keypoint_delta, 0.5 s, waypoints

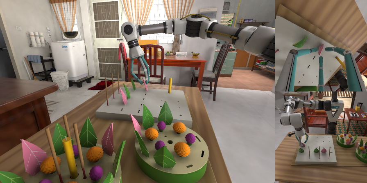R 43 230 780, 30 95 -6, 93 -31 -18, 32, tips 0 -21 200, 20 12 199, -20 11 199. Camera 1105, 0 35 94, 100 0 0

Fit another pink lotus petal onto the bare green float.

R504509500515494497483505503t500510500i492495500m508496500
